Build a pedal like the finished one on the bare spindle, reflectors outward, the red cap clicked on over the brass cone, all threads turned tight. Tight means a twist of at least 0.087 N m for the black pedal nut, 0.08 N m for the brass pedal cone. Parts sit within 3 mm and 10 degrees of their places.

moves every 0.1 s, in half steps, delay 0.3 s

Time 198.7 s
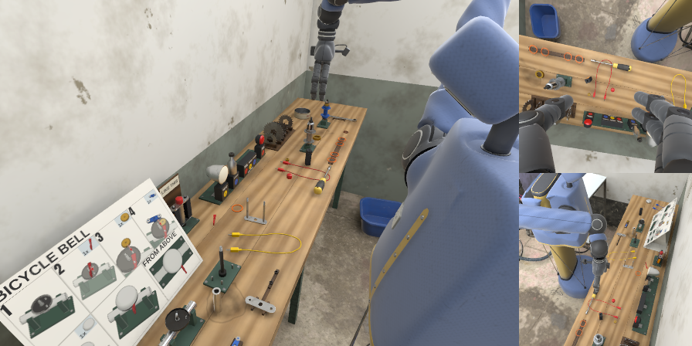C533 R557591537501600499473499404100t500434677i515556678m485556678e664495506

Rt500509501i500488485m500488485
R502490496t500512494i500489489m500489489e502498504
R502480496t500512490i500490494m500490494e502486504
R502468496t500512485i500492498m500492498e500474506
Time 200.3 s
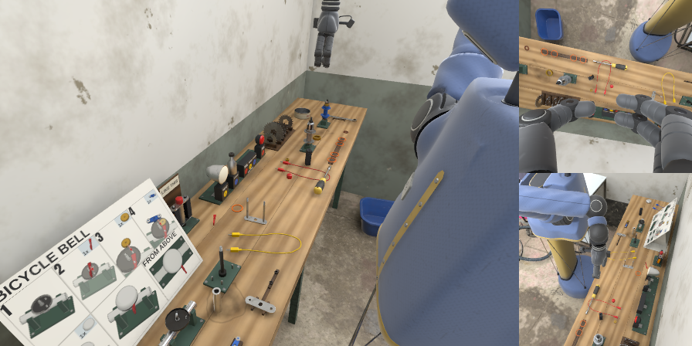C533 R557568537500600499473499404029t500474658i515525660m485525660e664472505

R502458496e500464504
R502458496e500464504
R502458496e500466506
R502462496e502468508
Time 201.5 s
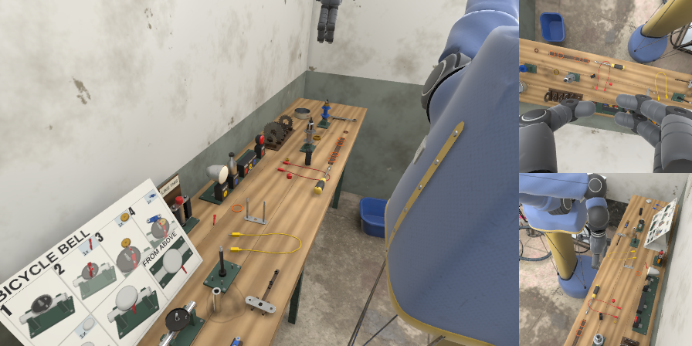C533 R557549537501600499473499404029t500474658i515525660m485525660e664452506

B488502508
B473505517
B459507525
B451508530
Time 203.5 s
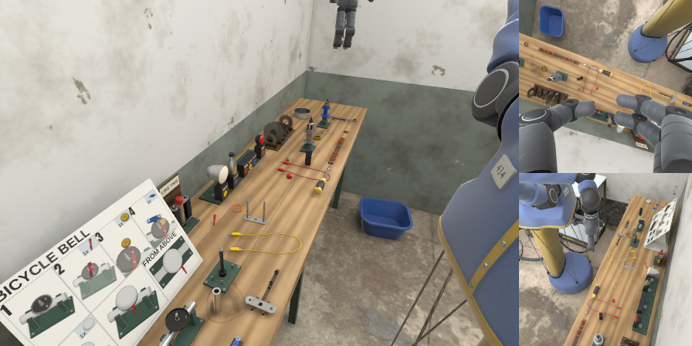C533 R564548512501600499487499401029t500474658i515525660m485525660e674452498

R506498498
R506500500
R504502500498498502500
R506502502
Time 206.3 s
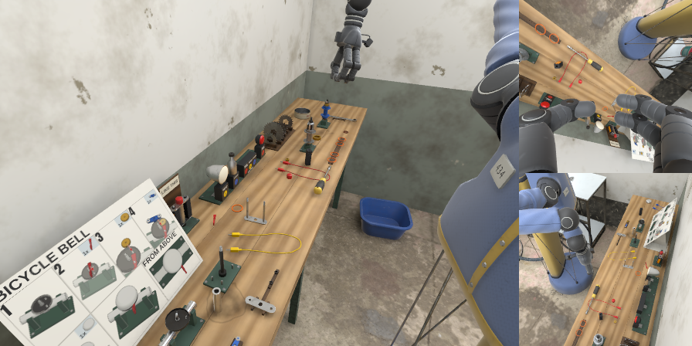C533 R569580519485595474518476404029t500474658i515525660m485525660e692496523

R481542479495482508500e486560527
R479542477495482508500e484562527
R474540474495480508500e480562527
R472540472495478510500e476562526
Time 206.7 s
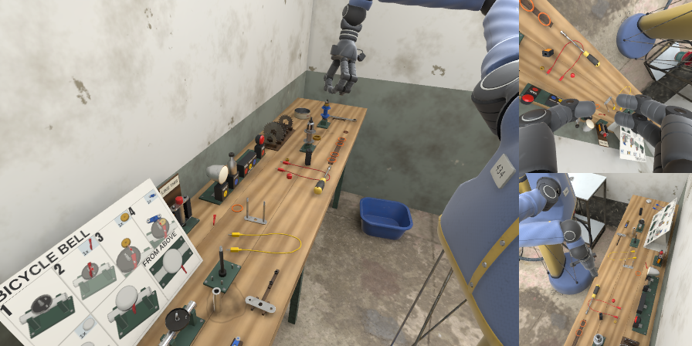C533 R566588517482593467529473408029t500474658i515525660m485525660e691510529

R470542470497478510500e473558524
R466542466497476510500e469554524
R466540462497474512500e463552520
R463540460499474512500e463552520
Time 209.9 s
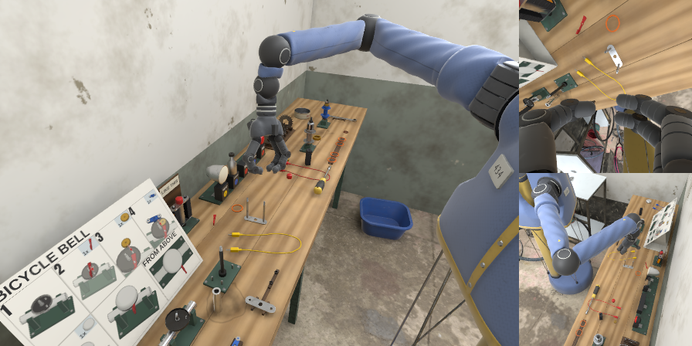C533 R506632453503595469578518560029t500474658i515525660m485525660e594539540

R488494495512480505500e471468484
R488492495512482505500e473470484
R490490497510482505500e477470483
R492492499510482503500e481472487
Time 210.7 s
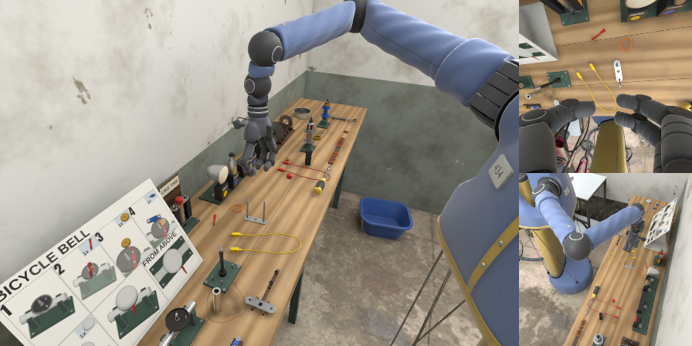C533 R500630452502599486553511584029t500474658i515525660m485525660e580523532

R494490500508488501500e489476489
R496490502508490501500e489480489
R496492502506492502500e491486491
R496492502506492502500e494486492
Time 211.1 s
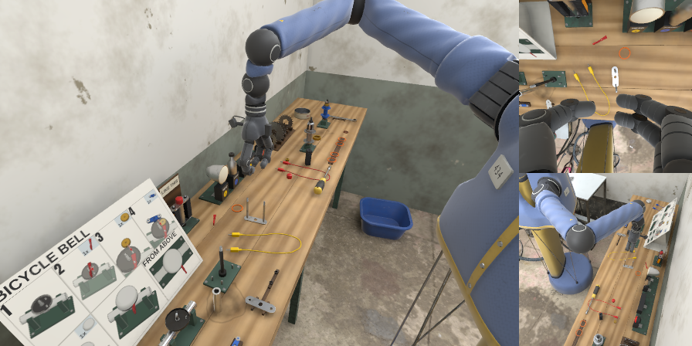C533 R498629453501600492544506590029t500474658i515525660m485525660e577516529

R496490502506492502500e494486492
R498492502504494502500e496490492
R500494500504496500500
R500494500504496500500
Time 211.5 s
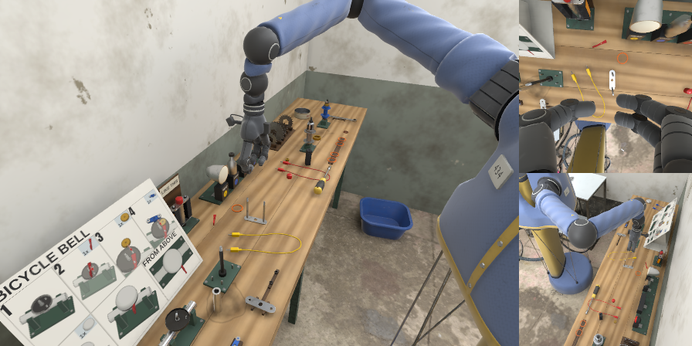C533 R496628455500600497537502593029t500474658i515525660m485525660e574512526

hold
hold
hold
R502518498
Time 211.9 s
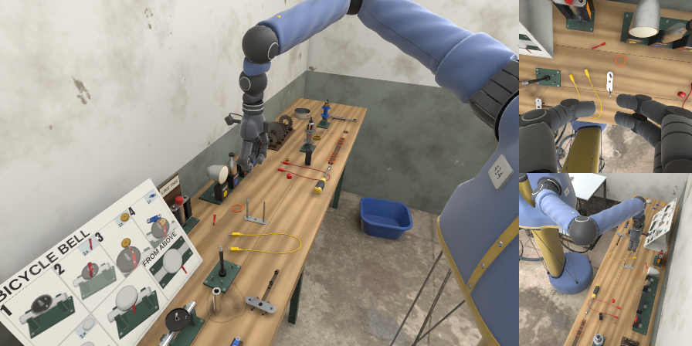C533 R496627456500600500534500594029t500474658i515525660m485525660e573509524

R502542498
R502560498502500500500e482526499
R502566498
R502560498502500502500
R504550498
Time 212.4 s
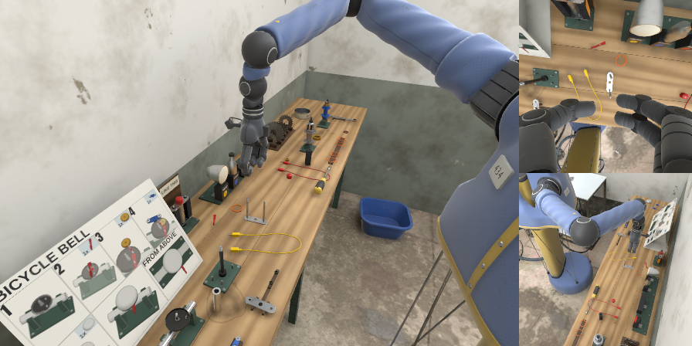C533 R496632456501600500534500594029t500474658i515525660m485525660e572512524

R504536498
R502524498
R502512498
hold
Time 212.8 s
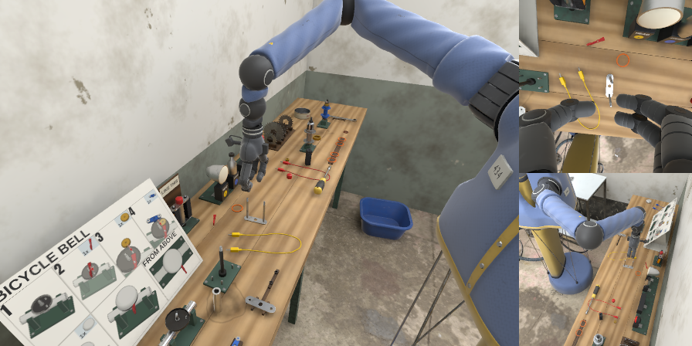C533 R496646456501600501534499594029t500474658i515525660m485525660e567517524

hold
hold
hold
hold
R508522507500496500500
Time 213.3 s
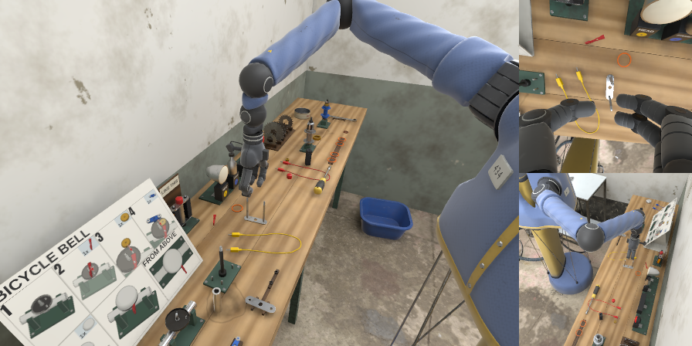C533 R496649456500600501534499594029t500474658i515525660m485525660e567520524

R515548515
R515564515502496500500e503556516
R511566509e497562512
R506568504
R502566498
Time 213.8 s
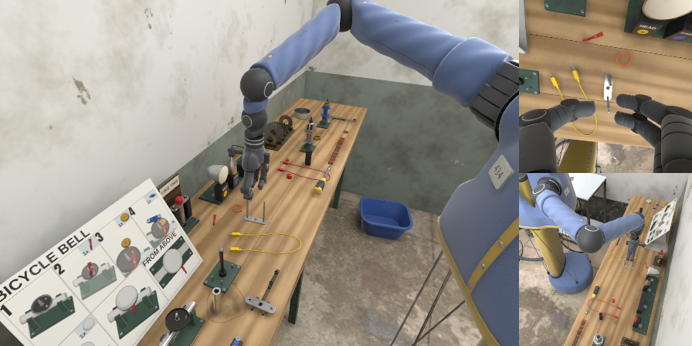C533 R497653457500600501532499595029t500474658i515525660m485525660e567523525

R500564496e494562506
R502560498e499566508
R504550500
R502534498
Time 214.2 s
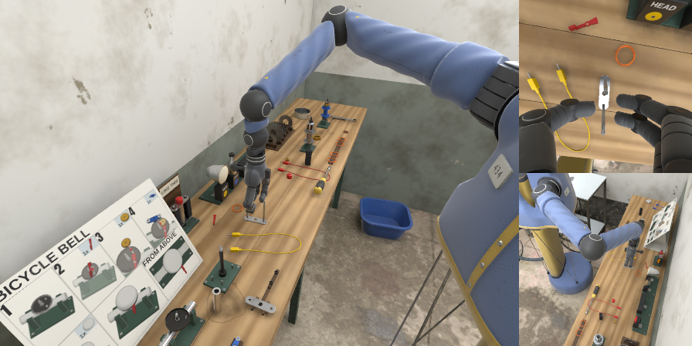C533 R498671459501600502531498595029t500474658i515525660m485525660e565534526

R502514498
R502500498
hold
hold
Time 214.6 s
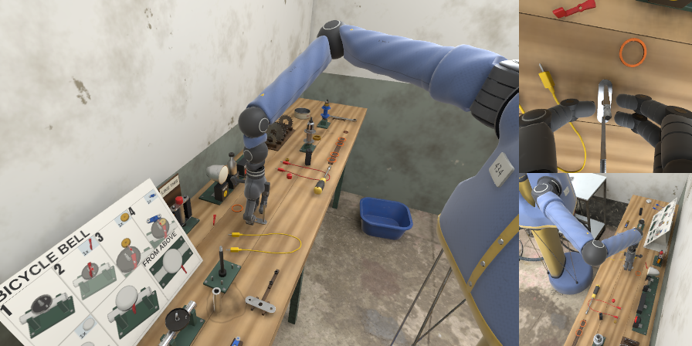C533 R498683459501600502531498595029t500474658i515525660m485525660e563544526

R500498498
R500502498
R502504498
R502506498
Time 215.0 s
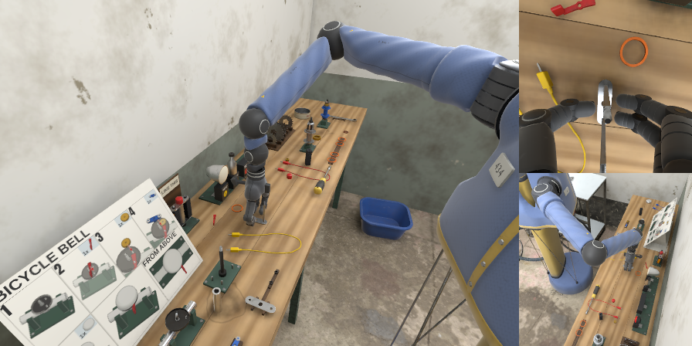C533 R499683459500600502531498595029t500474658i515525660m485525660e563544527

R502508498
R502508498
R502506498
R502506498
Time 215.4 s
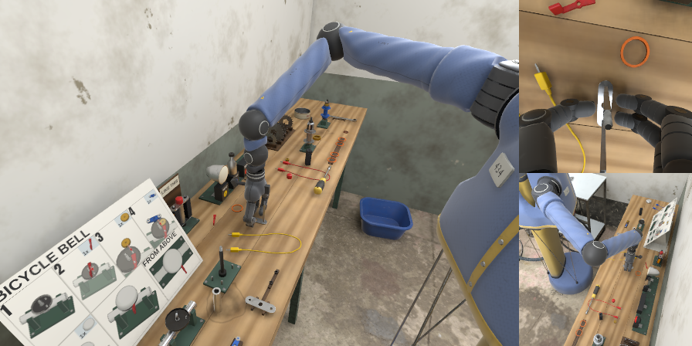C533 R498684459500600502531498595029t500474658i515525660m485525660e563545526

R502506498
R502496498
hold
hold
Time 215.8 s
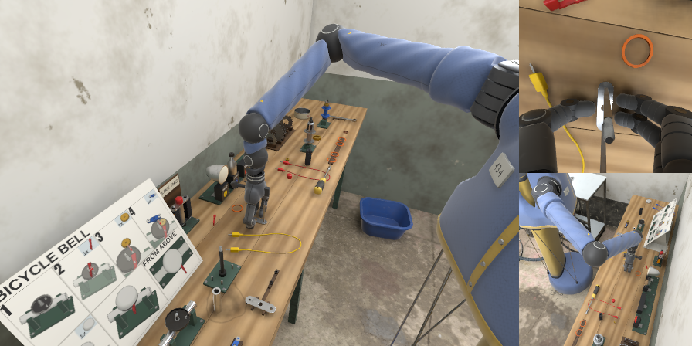C533 R498686459500600502531498595029t500474658i515525660m485525660e562546526

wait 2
Rt500500501
Rt500501501i500498500m500498500
Rt500509500i500490500m500490500
R502498498t500504498i500496499m500496499
Rt500510495i500491496m500491496
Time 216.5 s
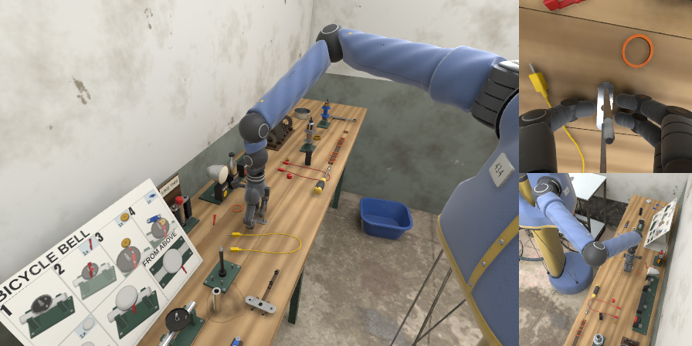C533 R498687459500600502531498595029t500474658i515525660m485525660e563547526

Rt500512493i500490495m500490495
hold
Rt500512494i500490496m500490496
Rt500513493i500488495m500488495
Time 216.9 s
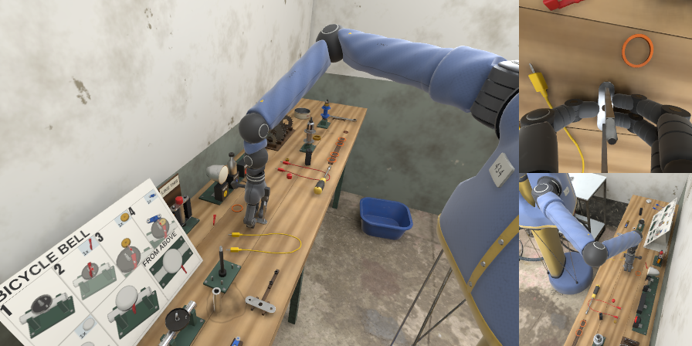C533 R498687459500600502531498595017t500480657i515519659m485519659e563547526

Rt500514492i500487494m500487494
Rt500515492i500486494
hold
R502498498
R502480498t500516491i500486493m500486493
R502454498
R502422498
R502398496e523452511
R501384486t500515490i500488493m500488494e516444503
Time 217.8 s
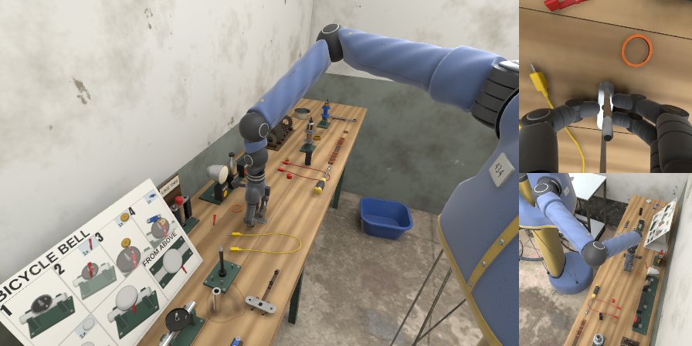C533 R498685459500600502531498595015t500480659i515518660m485518660e563546527

R497382476500502498500e508446498
R492404460500520498500t500515491i500488494e489458487
R486430443500544498500m500489494e468468476
R483458427500560498500e447458457
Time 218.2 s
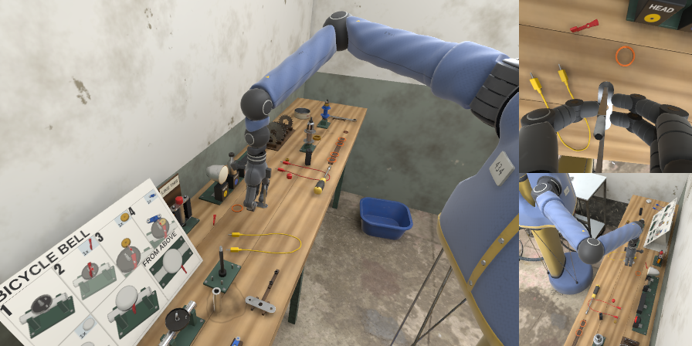C533 R498665458499600502531499595015t500480659i515518660m485518660e568536528

R481474417500566498500t500514491m500489495e437460448
R480482411500568498500e437484452
R480488407500570500500e437500452
R480490407500570500500e437506450
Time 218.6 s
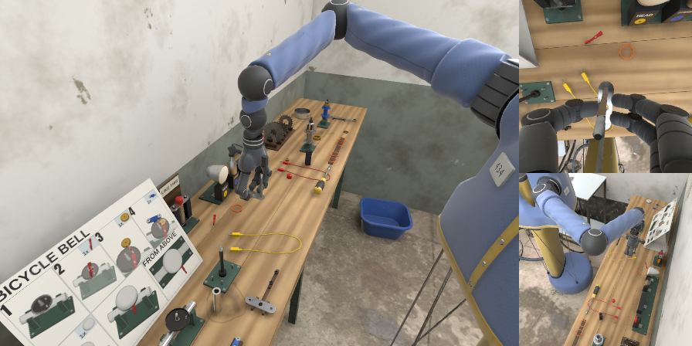C533 R496649447500600501557499582015t500480659i515518660m485518660e561526522

R482492405498570500500e438496444
R480490407498568500500i500489495e442476435
R480490411500566500500e446482439
R483490417500562500500e453502449
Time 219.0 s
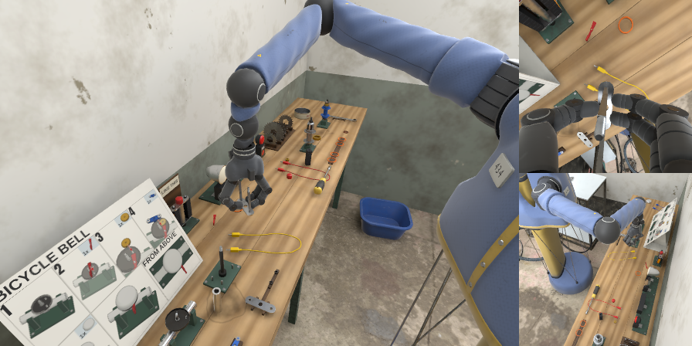C533 R491647427502600501591498541015t500480659i515518660m485518660e546523510

R485492427498554500500e461512458
R488492441498544500500e470512466
R491492452498536500500i500490495m500490495e476512473
R494496464500526500500e483508483
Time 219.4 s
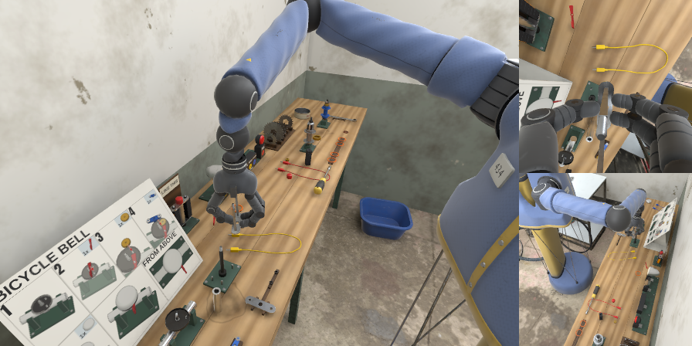C533 R486646408502600501600498492015t500480659i515518660m485518660e533520496

R496496474500518502500
R499496484
R502496494500502500500
hold
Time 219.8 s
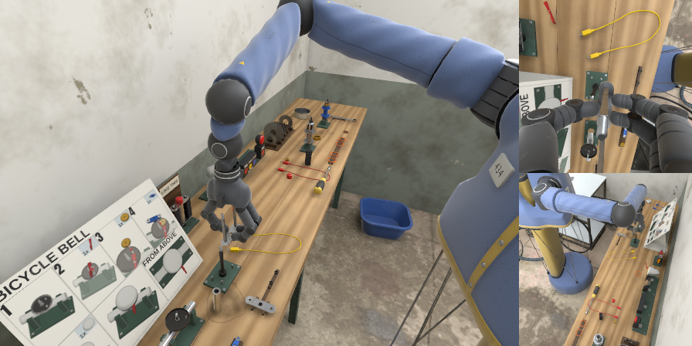C533 R483645397502600500593498464015t500480659i515518660m485518660e526521488

hold
hold
hold
hold
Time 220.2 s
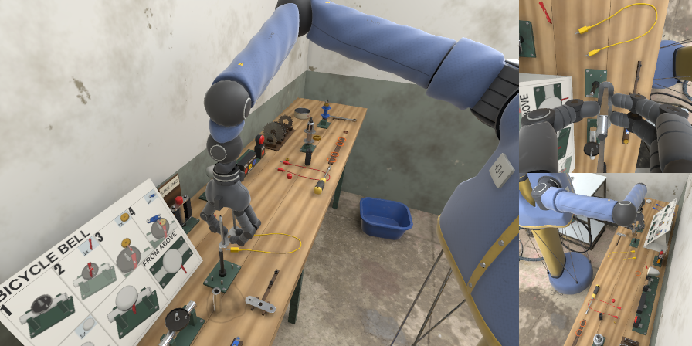C533 R483645395502600500592498460015t500480659i515518660m485518660e526521487

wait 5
R486512505
R471526510
R470532508
R478528505
R490524503
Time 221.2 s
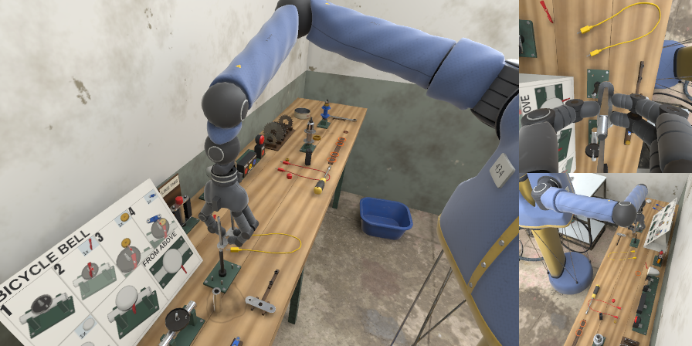C533 R481647396502600500592498460015t500480659i515518660m485518660e525522487

R498520498
hold
R504502498
hold
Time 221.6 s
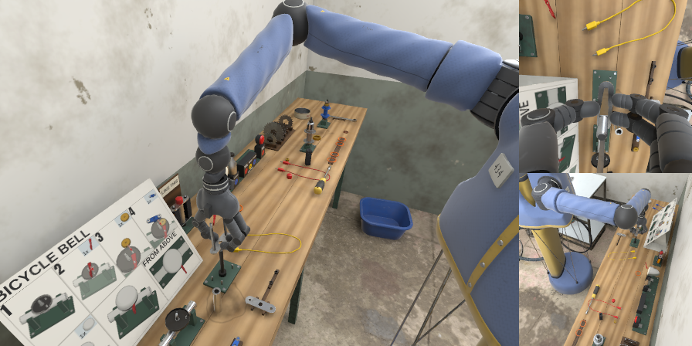C533 R476654398502600499592498460015t500480659i515518660m485518660e524527487

R502498498
hold
R502500496
R502504496
R502506498
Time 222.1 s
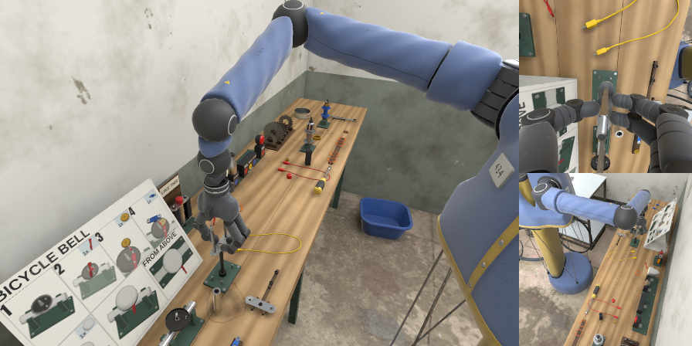C533 R476655398502600500592498460015t500480659i515518660m485518660e523528486

R502508498
R500508498
R500506498
R502506498
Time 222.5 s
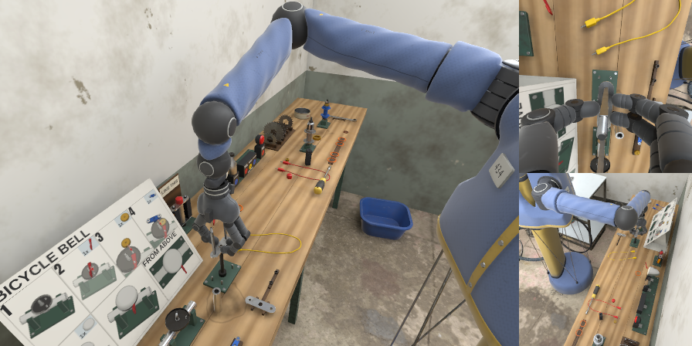C533 R476657398502600499592498460015t500480659i515518660m485518660e523529486

R502506498e500504502
R502506498e500504502
R502506498e498506498
R502506498
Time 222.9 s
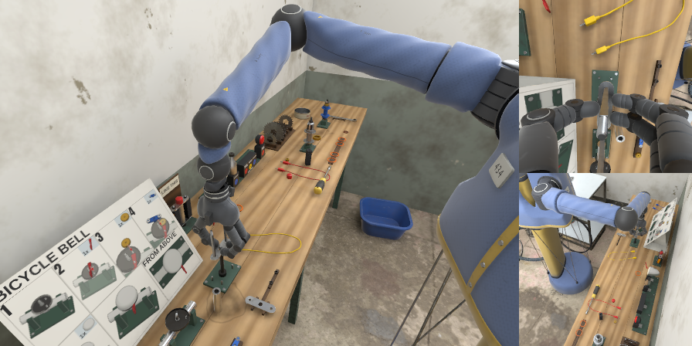C533 R476659398502600499592498460015t500480659i515518660m485518660e522531486

R502506498
hold
hold
hold
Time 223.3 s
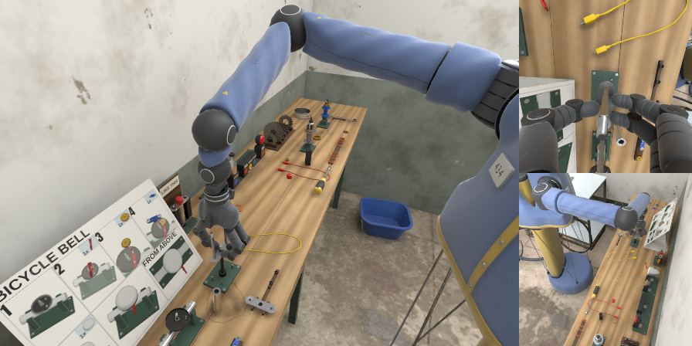C533 R476661398502600500592498460015t500480659i515518660m485518660e522531486

R502518498
R500540498
R500552498t500514490m500491496
R502554498
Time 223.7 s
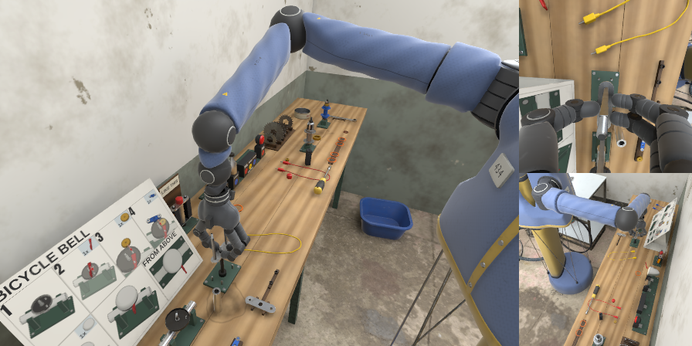C533 R476662398501600499592498460015t500480659i515518660m485518660e522532486

R502552498
R502544496e494530494
R502532496e496522496
R502522498e498514500
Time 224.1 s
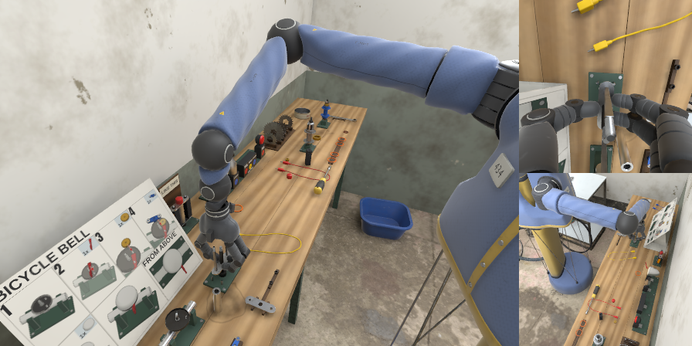C533 R476674398502600500592498460015t500481658i515518661m485518661e520539485

R502510498i500489494m500489494e498508498
Re500510500
hold
hold
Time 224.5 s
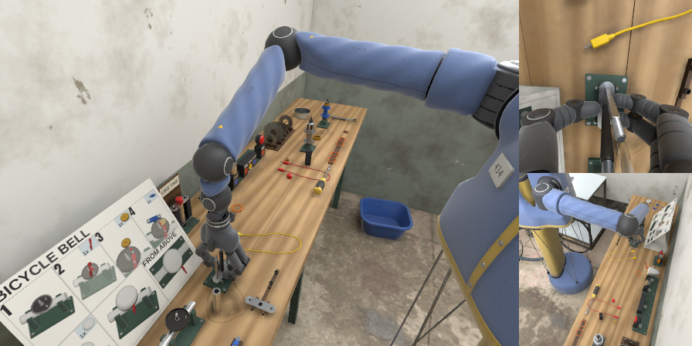C533 R476681398502600499592498460015t500481658i515519661m485518661e519544483

Rt500511493i500491496m500491496
R502498498t500504498i500497499m500497499
Rt500499500i500501500m500501500
Rt500497500i500502500m500502500
Rt500496500i500504500m500504500
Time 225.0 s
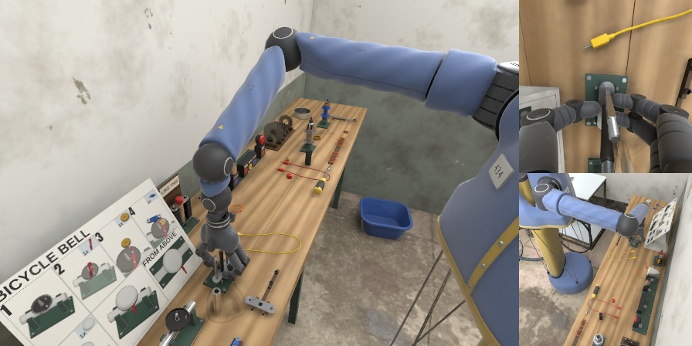C533 R476681398502600499592498460015t500480658i515518660m485518660e519544483

R502496498t500496500i500504500m500504500
hold
Rt500499500
R502494498t500497501i500503500m500503500
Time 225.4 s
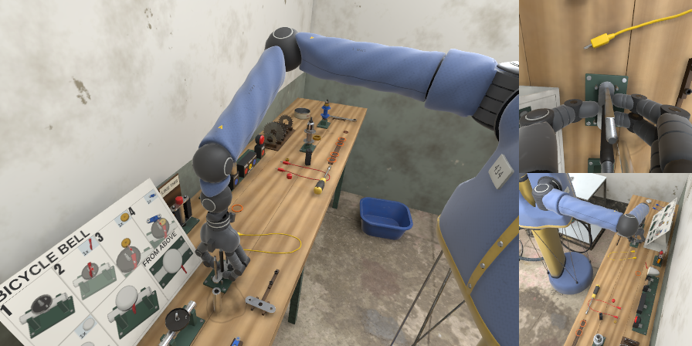C533 R476681398502600499592498460018t500479658i515519660m485519661e519545484

R502470498i500503500m500503500
R502440498t500497500
R502414498e510446507
R502396496i500502500m500502500e512434505
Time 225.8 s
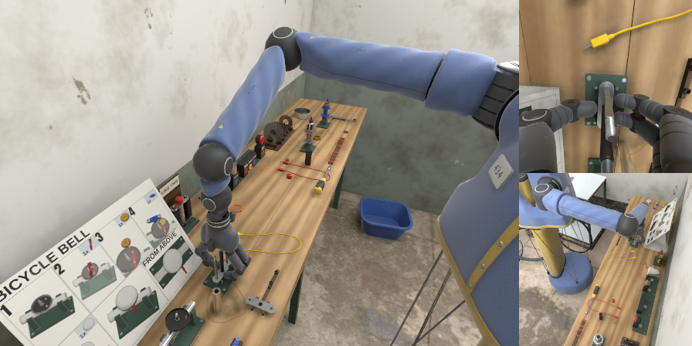C533 R476681398502600499592498460025t500476658i515523660m485523661e519544484

R501390490t500499500e514438507
R501400480e508446496
R495434444500500498500e484466465
R492474408500500494500m500500499e458494431
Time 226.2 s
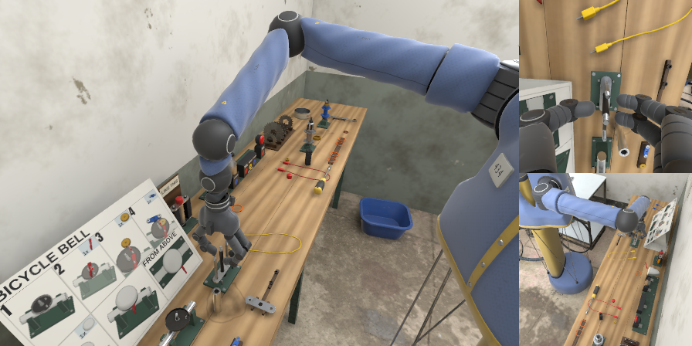C533 R476667398501600499592499460030t500473658i515525661m485525661e522533485

R491496390500500494500e449510417
R492506396500500496500e455516425
R495522424498500498500e466526442
R499538452e478532465
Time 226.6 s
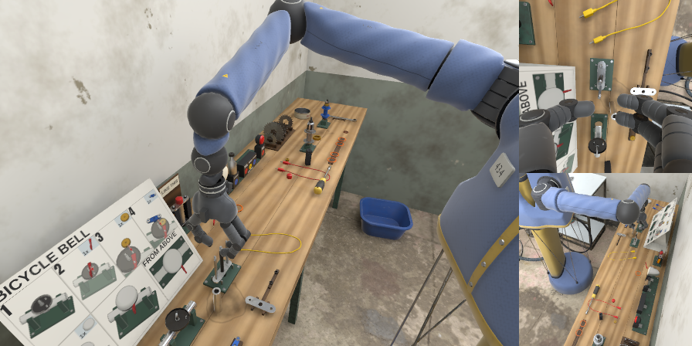C533 R475649386503600499592497460032t500472658i515527661m485527661e518525478

R501540478
R501532492
R502516498
hold
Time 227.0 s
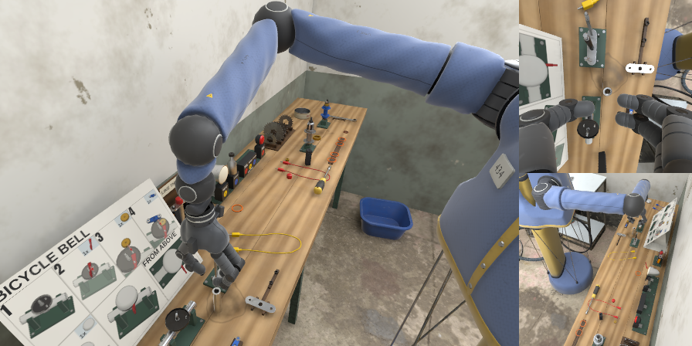C533 R473654369505600498592495460032t500472659i515527661m485526660e510529464

R502498498
hold
hold
hold
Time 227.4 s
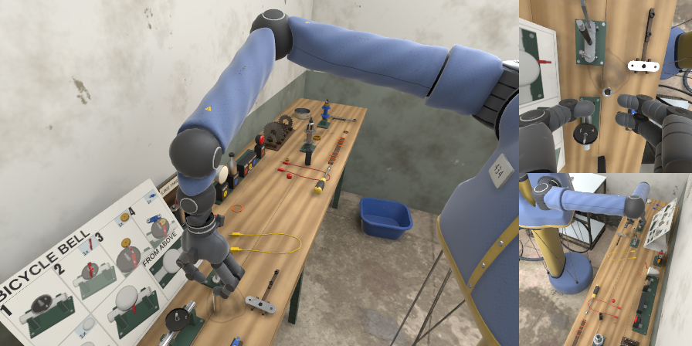C533 R473659368505600498592495460032t500472659i515527661m485526660e509532463

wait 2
R506516508
R511536515
R509546513
R504546508
R502536502
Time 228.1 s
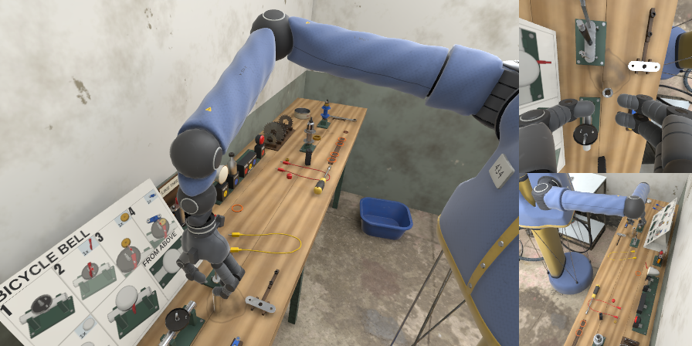C533 R474661369505600498592495460032t500472659i515527661m485526660e509533464

R502524498
R502510498
hold
R502498498
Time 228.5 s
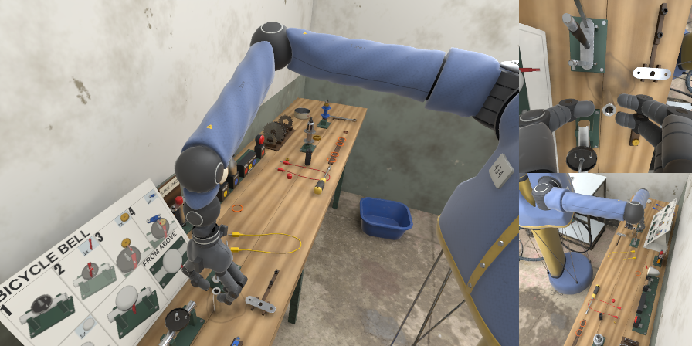C533 R475671372505600498592495460032t500472659i515527661m485526660e509540465

hold
Rt500504500i500495499m500496500
Rt500505500i500494499m500495500
hold
Rt500503500i500495500m500495500
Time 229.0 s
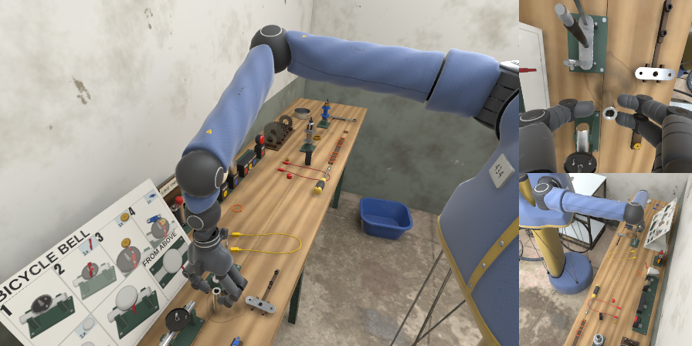C533 R475672372505600498592495460032t500472659i515527661m485526660e509541465

Rt500502500i500495500m500495500
Rt500503500i500495500
Rt500503500i500495500m500495500
Rt500504500i500495500m500495500
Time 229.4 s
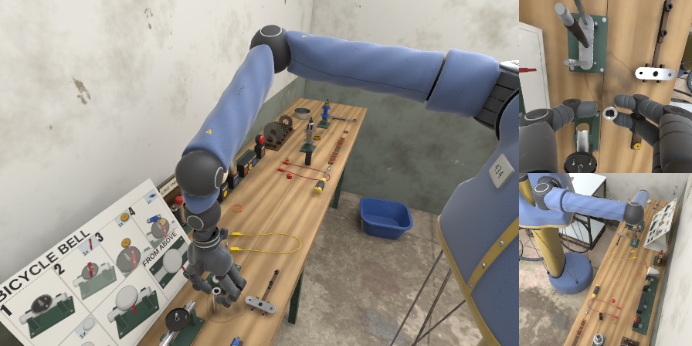C533 R475672372505600498592495460023t500476658i515522660m485522660e509541465

Rt500504500i500495500
Rt500501500i500497500m500500501
Rt500504497i500497498m500496498
Rt500508494i500495496m500492495
